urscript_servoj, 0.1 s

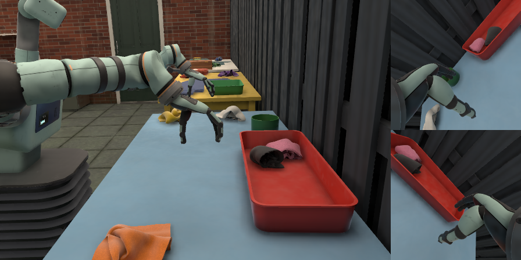R joints 98 83 -75 105 89 -75 79, 611 -297 191, 9 -1 -100, 99 -10 9, 70, tips 13 -2 104, 18 81 105, 3 80 106. L joints 71 63 -30 97 89 -94 59, 635 260 193, 9 -1 -100, -98 17 -9, 81, tips 13 10 103, 18 -88 105, 3 -88 105. Torso joints 166. Base. Camera 587 -1011 425, 2 96 -29, 100 -3 -4
servoj([1.7090, 1.4528, -1.3075, 1.8330, 1.5607, -1.3101, 1.3863]) # right
rq_move(33) # right
set_thumb([0.013, -0.002, 0.104]) # right
set_index([0.018, 0.081, 0.105]) # right
set_middle([0.003, 0.080, 0.106]) # right
servoj([1.2389, 1.1045, -0.5296, 1.6848, 1.5584, -1.6419, 1.0258]) # left
rq_move(0) # left
set_thumb([0.013, 0.010, 0.103]) # left
set_index([0.018, -0.088, 0.105]) # left
set_middle([0.003, -0.088, 0.105]) # left
set_torso([0.166])
set_base([0.000, 0.000, 0.0000])

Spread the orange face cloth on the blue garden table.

servoj([1.7111, 1.4503, -1.3077, 1.8325, 1.5613, -1.3130, 1.3885]) # right
rq_move(34) # right
servoj([1.2367, 1.1061, -0.5277, 1.6836, 1.5586, -1.6397, 1.0231]) # left
set_middle([0.003, -0.089, 0.105]) # left
set_base([-0.019, -0.052, -0.0190])
